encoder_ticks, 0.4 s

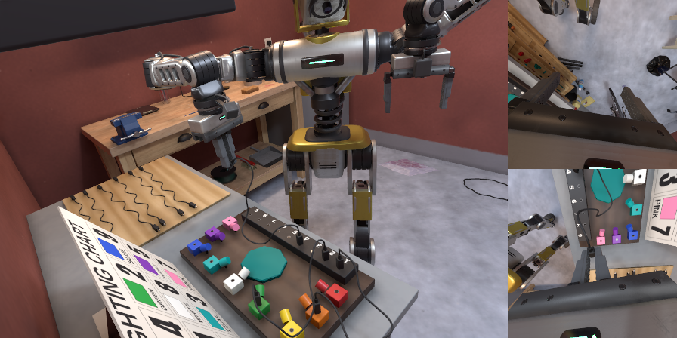R joints 102 48 -92 99 -78 92 -9, 453 -204 225, -1 8 -100, 87 -49 -5, 11. L joints -12 128 34 140 -53 73 -120, 262 219 260, 0 0 -100, 0 100 0, 110. Torso joints 466. Base. Camera 1038 44 524, -84 -27 -47, -23 96 -15
3208,2597,998,3173,1164,3096,1942,11,1907,3501,2432,3640,1446,2877,679,110,466,0,0,2048

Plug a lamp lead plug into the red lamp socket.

3135,2524,1069,3107,1151,2891,1924,0,1907,3500,2432,3640,1446,2877,679,110,466,0,0,2048
